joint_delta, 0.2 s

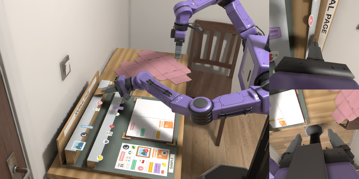R joints 143 24 58 95 106 100 -156, 459 -80 285, 0 0 -100, 0 -100 0, 94. L joints 74 20 100 65 -1 55 145, 795 108 128, 92 0 -39, 39 0 92, 0. Torso joints 725. Base. Camera 455 1256 919, 14 -82 -55, -98 -18 2

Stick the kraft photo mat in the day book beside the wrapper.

R500499500500500500501500 L522585492644539591458499 B500500500
